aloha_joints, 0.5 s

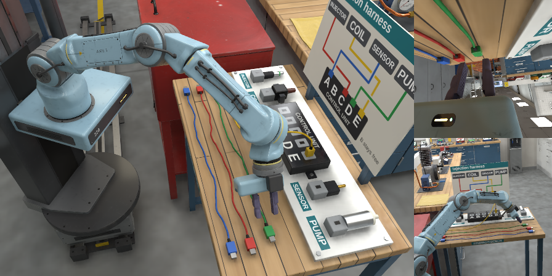R joints 2 62 -28 51 -13 51 33, 791 -237 50, 31 -48 -82, 83 55 0, 29. Torso joints 429. Base. Camera 785 -687 744, -22 64 -73, 95 33 1
[0.026, 1.090, -0.497, 0.896, -0.222, 0.894, 0.568, 0.40, 0.429, 0.000, 0.000, 0.000]

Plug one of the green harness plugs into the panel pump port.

[0.029, 1.091, -0.495, 0.908, -0.212, 0.868, 0.581, 0.40, 0.429, 0.000, 0.000, 0.000]
